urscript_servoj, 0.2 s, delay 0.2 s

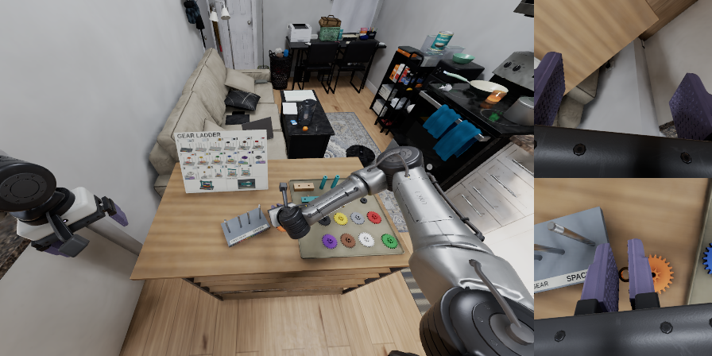R joints 73 60 -109 126 14 -76 -73, 466 -307 135, 67 -23 -71, -32 -95 0, 13. L joints 96 29 -86 85 95 -97 56, 585 137 376, 0 0 -100, 0 100 0, 94. Torso joints 466. Base. Head -40 50. Camera 219 -50 751, 49 -41 -77, -64 -77 0
servoj([1.2675, 1.0509, -1.9105, 2.2061, 0.2481, -1.3345, -1.2784]) # right
rq_move(221) # right
servoj([1.6825, 0.5041, -1.5037, 1.4790, 1.6579, -1.7006, 0.9843]) # left
rq_move(0) # left
set_torso([0.466])
set_base([0.000, 0.000, 0.0000])
set_head([-0.6972, 0.8725])

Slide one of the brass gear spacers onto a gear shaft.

servoj([1.3019, 0.8328, -1.8719, 2.1628, 0.3359, -1.4374, -1.2858]) # right
rq_move(255) # right
servoj([1.6823, 0.5045, -1.5034, 1.4800, 1.6582, -1.7001, 0.9850]) # left
set_head([-0.6957, 0.8724])
